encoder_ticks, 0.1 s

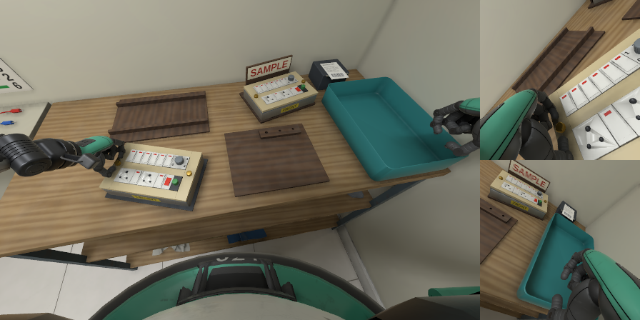R joints 76 119 -79 127 88 -46 11, 357 -456 205, -2 1 -100, 100 0 -2, 14, tips 17 26 107, 17 68 108, 6 43 74, -10 40 66, -22 39 60. L joints 61 92 -88 119 51 -30 38, 420 352 50, 0 -1 -100, -98 19 -1, 17, tips 17 -24 106, 17 -69 107, 6 -44 74, -9 -41 65, -21 -39 59. Torso joints 333. Base. Head -2 53. Camera 109 -3 528, 55 -2 -84, -3 -100 0
2912,3401,1150,3489,3052,1524,2176,14,17,26,107,17,68,108,6,43,74,-10,40,66,-22,39,60,2747,3095,1044,3407,2631,1708,2475,17,17,-24,106,17,-69,107,6,-44,74,-9,-41,65,-21,-39,59,333,0,0,2048,2026,2656

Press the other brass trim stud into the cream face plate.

2912,3402,1150,3489,3053,1525,2176,15,17,26,107,17,68,108,6,43,74,-10,40,65,-21,39,59,2754,3108,1054,3421,2651,1697,2461,14,17,-27,105,17,-66,107,6,-43,71,-10,-41,63,-21,-40,56,333,0,0,2048,2027,2656
